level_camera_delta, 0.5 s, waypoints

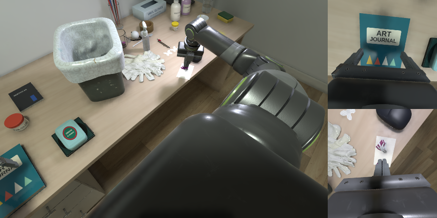R 112 559 641, -5 98 20, 99 7 -10, 1. L -531 556 108, -18 97 17, 69 0 72, 110. Camera 628, 0 83 56, 100 0 0

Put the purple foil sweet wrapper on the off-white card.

R502538502500500500501 L500500500500500500500
